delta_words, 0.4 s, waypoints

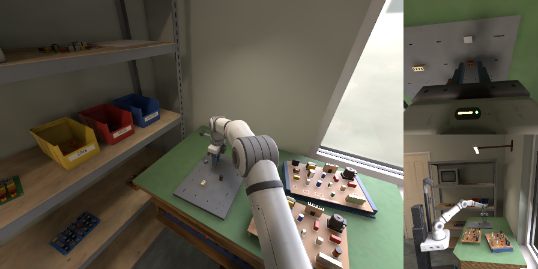R 74 609 692, 0 100 0, 49 0 87, 30. Base. Camera 659, 0 54 84, 100 0 0

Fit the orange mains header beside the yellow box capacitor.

R right 2 down 20 near 1 tipaway 0 B500500500
